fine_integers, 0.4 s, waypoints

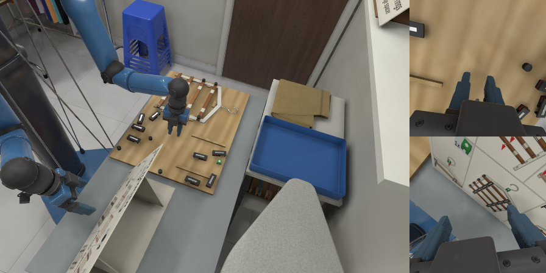R 366 -276 136, 33 29 -90, 75 -66 6, 94. L 491 123 66, -3 -8 -100, -99 -12 4, 26. Base. Camera 770 -510 920, -14 60 -78, 94 33 8
36559,-27560,13580,-26727,-12315,-6456,9400,49076,12334,6624,22844,-20300,472,2603,0,0,0

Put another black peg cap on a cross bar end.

36549,-27560,13578,-26722,-12313,-6462,9400,50360,-4058,6263,16852,-24415,1728,2603,-4,-5,1
